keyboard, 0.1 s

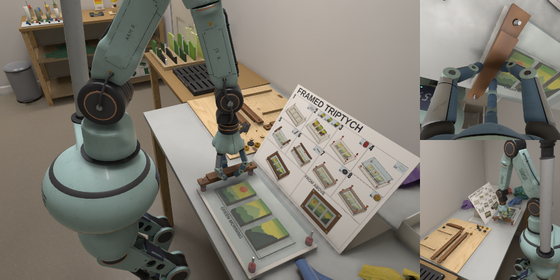R 52 613 676, 2 100 -6, 34 -7 -94, 33, tips 0 -22 147, 21 14 148, -18 18 148. Base. Camera 1478, 0 59 81, 100 1 0

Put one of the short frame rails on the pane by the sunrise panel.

> f2 s1 i1 x15
